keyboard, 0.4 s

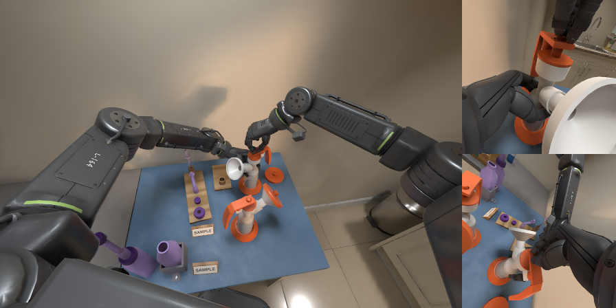R 80 435 395, 0 100 2, -100 0 8, 1, tips 13 31 104, 20 46 105, 5 44 102, -8 34 55, -18 33 50. L 75 555 396, 45 62 -64, -81 -3 -59, 37, tips 12 -18 104, 20 -67 105, 4 -66 105, -8 -34 50, -18 -34 45. Base. Camera 657, 0 76 65, 100 0 0

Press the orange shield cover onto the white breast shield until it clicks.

R> r2 w1 z5 thumb 0 1 0 middle 1 7 3 L> f4 x15 ring 0 -1 -1 little 0 -1 -1
